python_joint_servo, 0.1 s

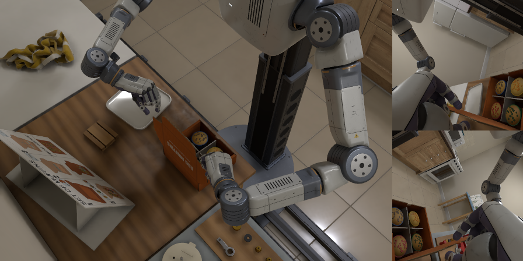R joints 27 37 -39 94 108 -84 -113, 415 -89 1010, 7 57 -82, -71 60 36, 9, tips 15 30 125, 15 64 125, 6 44 74, -10 40 66, -21 39 59. L joints 23 45 -32 90 113 -91 -121, 415 182 1011, 8 -57 -82, 71 61 -36, 10, tips 15 -29 124, 15 -65 125, 6 -44 75, -10 -40 66, -21 -39 60. Torso joints 876. Base. Camera 830 613 2164, -34 -41 -85, -76 65 0
right.servo_j([0.467, 0.638, -0.682, 1.634, 1.886, -1.462, -1.975])
right.gripper.move(0.009)
right.move_thumb(0.015, 0.030, 0.125)
right.move_index(0.015, 0.064, 0.125)
right.move_middle(0.006, 0.044, 0.074)
right.move_ring(-0.010, 0.040, 0.066)
right.move_little(-0.021, 0.039, 0.059)
left.servo_j([0.401, 0.779, -0.555, 1.579, 1.978, -1.594, -2.112])
left.gripper.move(0.010)
left.move_thumb(0.015, -0.029, 0.124)
left.move_index(0.015, -0.065, 0.125)
left.move_middle(0.006, -0.044, 0.075)
left.move_ring(-0.010, -0.040, 0.066)
left.move_little(-0.021, -0.039, 0.060)
torso.move(0.876)
base.move(0.000, 0.000, 0.000)

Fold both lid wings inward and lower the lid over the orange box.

right.servo_j([0.467, 0.629, -0.691, 1.623, 1.878, -1.456, -1.983])
right.move_index(0.015, 0.064, 0.126)
right.move_middle(0.006, 0.044, 0.073)
right.move_ring(-0.010, 0.040, 0.065)
left.servo_j([0.402, 0.768, -0.563, 1.567, 1.969, -1.593, -2.122])
left.move_thumb(0.015, -0.030, 0.124)
left.move_index(0.015, -0.064, 0.125)
left.move_middle(0.006, -0.043, 0.074)
left.move_ring(-0.010, -0.040, 0.065)
